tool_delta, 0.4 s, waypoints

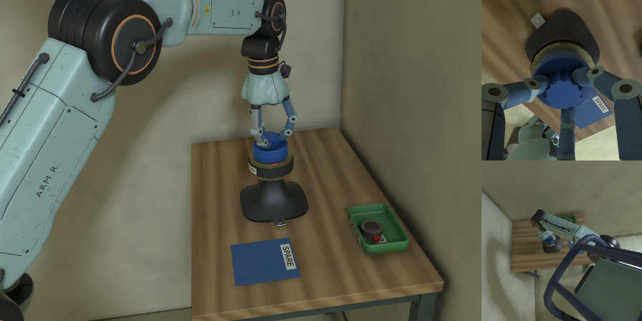R 23 418 818, 1 100 2, 48 2 -88, 34, tips 0 -24 146, 27 6 146, -14 18 145. Base. Camera 584, -4 50 87, 100 8 0

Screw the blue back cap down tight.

R503500499500500528485t500525489i460497479m518469481 B500500500
